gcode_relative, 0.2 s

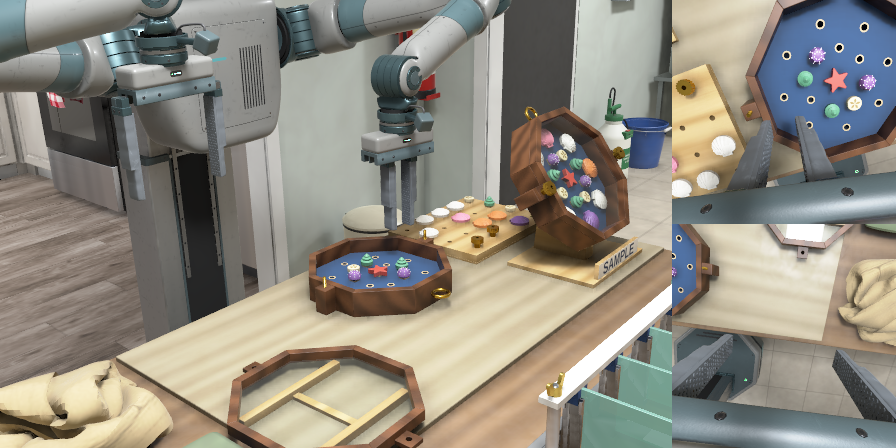R 464 -380 266, 0 0 -100, 0 -100 0, 128. L 528 31 97, 0 -1 -100, -18 -98 1, 30. Base. Camera 1359 -962 566, -66 66 -34, 72 69 -5

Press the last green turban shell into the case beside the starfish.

T2 G91 G1 X-3.3 Y48.4 Z0.4 A0.2 B-0.2 C4.8 S29.8
